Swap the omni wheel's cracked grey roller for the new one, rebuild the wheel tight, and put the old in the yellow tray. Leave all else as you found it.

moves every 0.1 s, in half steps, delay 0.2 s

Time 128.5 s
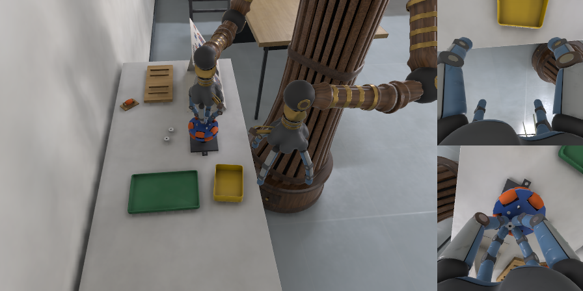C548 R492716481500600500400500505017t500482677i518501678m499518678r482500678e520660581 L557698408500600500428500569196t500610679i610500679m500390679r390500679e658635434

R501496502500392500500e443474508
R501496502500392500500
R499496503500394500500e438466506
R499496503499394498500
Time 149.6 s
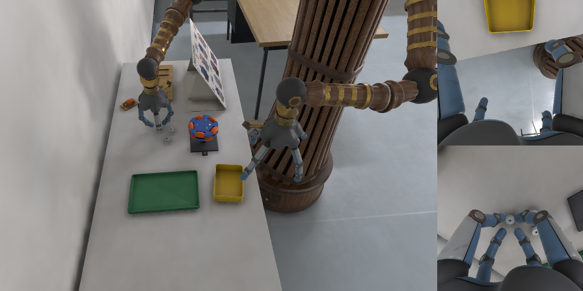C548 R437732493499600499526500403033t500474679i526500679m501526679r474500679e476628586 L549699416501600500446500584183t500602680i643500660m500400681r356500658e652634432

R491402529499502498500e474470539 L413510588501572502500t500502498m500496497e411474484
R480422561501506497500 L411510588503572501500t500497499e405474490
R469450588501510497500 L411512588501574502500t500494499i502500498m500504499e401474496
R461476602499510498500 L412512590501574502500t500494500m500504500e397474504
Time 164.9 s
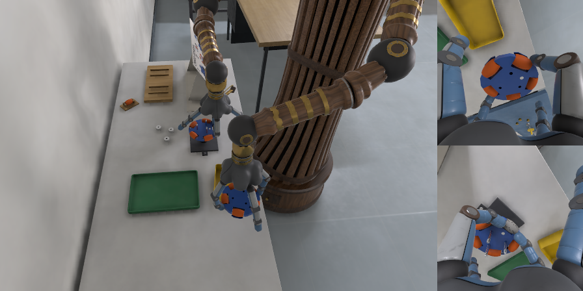C548 R502728476500600500510500400030t500475661i644500659m500525661r356500659e491642580 L522711380504599489592501540116t500568679i615500677m499433678r384500677e613606419

Rt500512492i492500506m500481487r508500506 Lm501554480
R501500502t500513492i492500505m500480487r508500505
Rt500514491i492500505m500478485r508500505
Ri492500505r508500505
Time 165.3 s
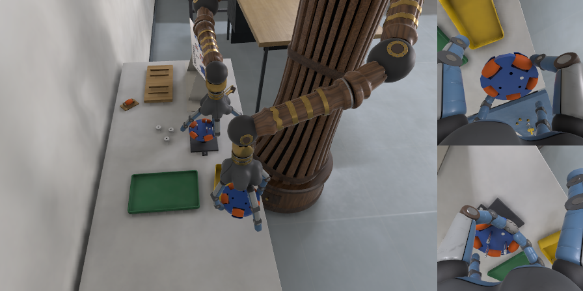C548 R502728476500600500510500400030t500475661i634500667m500525661r366500667e491642579 L522711380504599489592501540116t500568679i615500677m500433678r384500677e614606419

Rt500515490i494500504m500477484
Ri495500503m500476483r505500503
Rt500516489i496500502r504500502
Rm500475482r504500502
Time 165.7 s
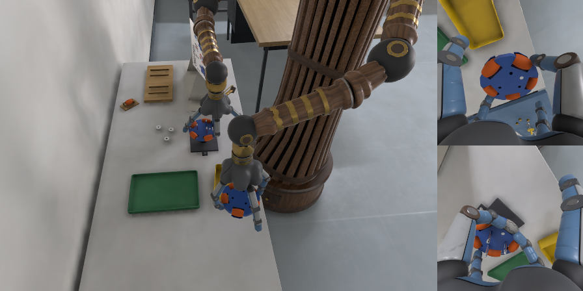C548 R502728476500600500510500400030t500476661i625500672m500525661r374500672e491642579 L522711380504599489592501540116t500568679i615500677m500433678r384500677e613606419

Ri497500501m500474481
Rt500517488i498500501m500474480r503500502
R501500504
R501492504t500518487i498500501m500473479r504500502
R501484502m500472478
R503476501t500519486i497500501m500471477r504500502
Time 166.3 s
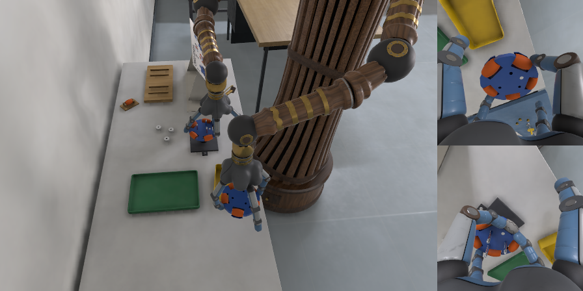C548 R502728476500600500510500400030t500476662i621500675m500525662r378500674e491642580 L522711380504599489592501540116t500568679i615500677m500433678r384500677e613606419

R503468503
R501450504t500519485i498500501m500470476r503500501e482484496
R499436503e476478494
R498440501
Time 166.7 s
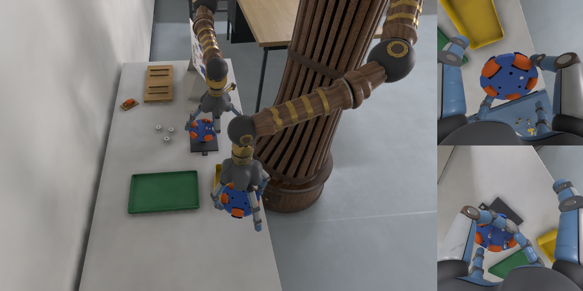C548 R502722476500600500510500400029t500476662i617500676m500525662r382500676e489640580 L522711380504599489592501540116t500568679i615500677m500433678r384500677e614606419

R501456502i498500501r501500501
R501476502
hold
hold
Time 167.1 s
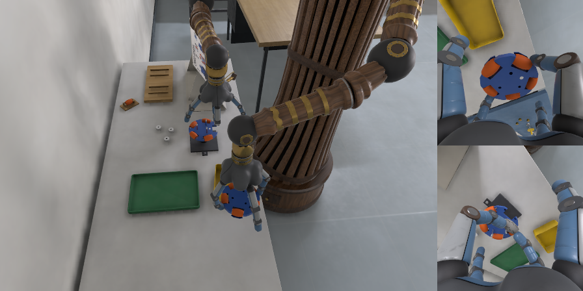C548 R502711476500600500510500400029t500476662i617500676m500525662r383500676e486638580 L522711380504599489592501540116t500568679i615500677m500433678r384500677e614606419

hold
B501501501
B506506511
B515516527
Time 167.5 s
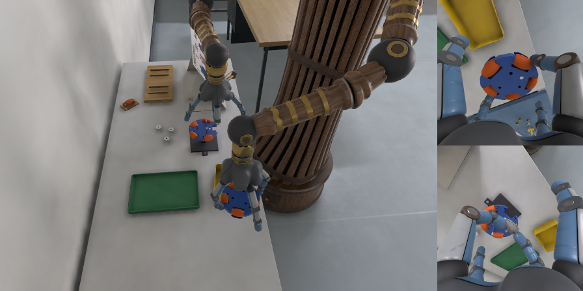C548 R502710476500600500510500401029t500476662i616500677m500525662r384500677e486638579 L522711380504599489592501540116t500568679i615500677m501433678r384500677e614606419

Lm498554480 B523526541
L508504488503500501500 B526530547
B525529545
B519522535
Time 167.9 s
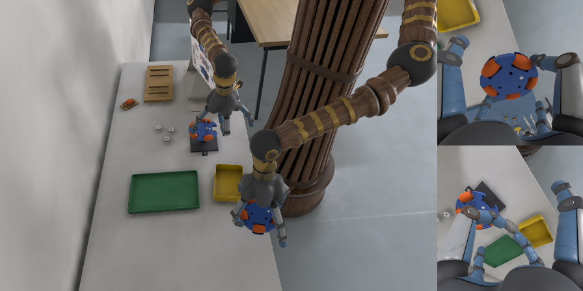C548 R514710450500600500521500402029t500476662i616500677m500525662r384500677e487638551 L545711357506599489587500550116t500568679i615500677m500433678r384500677e631606407

B509511518
hold
hold
hold
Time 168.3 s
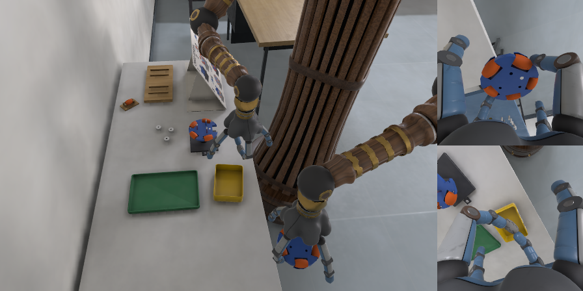C548 R524710434499600501528501404029t500476662i616500677m500525662r384500677e489638535 L562711343506599491583501556116t500568679i615500677m499433678r384500677e645606399

hold
hold
hold
hold
